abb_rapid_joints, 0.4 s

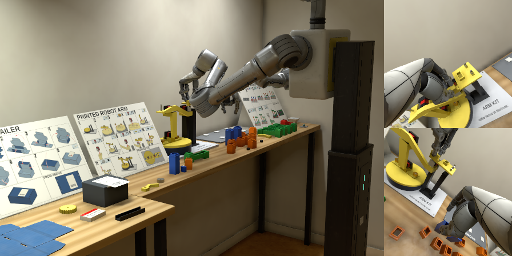R joints 49 43 -69 134 23 -97 88, 528 -88 191, 0 0 -100, 100 4 0, 26, tips 14 21 134, 16 80 135, 7 47 80, -11 44 71. L joints 50 25 -45 109 22 -99 61, 670 62 257, 3 0 -100, -100 1 -3, 7, tips 17 -39 134, 26 -62 135, 6 -62 135, -11 -47 60. Torso joints 815. Base. Camera -759 2057 604, 57 -80 -20, -82 -58 0
T_ROB_R: MoveAbsJ [48.8,43.1,-69.5,133.6,22.9,-96.8,87.5], vmax, fine, tool0;
T_ROB_R: g_MoveTo 26.0;
T_ROB_R: Set_thumb [13.8,21.2,134.0];
T_ROB_R: Set_index [16.5,80.2,135.5];
T_ROB_R: Set_middle [6.8,46.5,79.7];
T_ROB_R: Set_ring [-10.8,43.6,70.9];
T_ROB_L: MoveAbsJ [49.8,25.1,-44.9,108.9,22.2,-99.3,61.2], vmax, fine, tool0;
T_ROB_L: g_MoveTo 6.9;
T_ROB_L: Set_thumb [16.6,-38.7,133.7];
T_ROB_L: Set_index [26.1,-61.9,135.2];
T_ROB_L: Set_middle [6.0,-61.8,135.0];
T_ROB_L: Set_ring [-10.6,-46.6,60.3];
Set_torso [814.6];
Set_base [0.0,0.0,0.0];

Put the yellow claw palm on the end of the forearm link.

T_ROB_R: g_MoveTo 25.9;
T_ROB_R: Set_thumb [13.5,20.4,134.0];
T_ROB_R: Set_index [16.5,80.1,135.4];
T_ROB_R: Set_middle [6.8,47.0,79.5];
T_ROB_R: Set_ring [-10.8,44.1,70.7];
T_ROB_L: MoveAbsJ [48.8,25.5,-44.3,109.1,22.6,-97.3,60.7], vmax, fine, tool0;
T_ROB_L: g_MoveTo 0.0;
T_ROB_L: Set_thumb [15.6,-67.7,120.7];
T_ROB_L: Set_index [22.4,-46.7,129.1];
T_ROB_L: Set_middle [5.7,-47.6,127.1];
T_ROB_L: Set_ring [-10.6,-46.7,60.4];
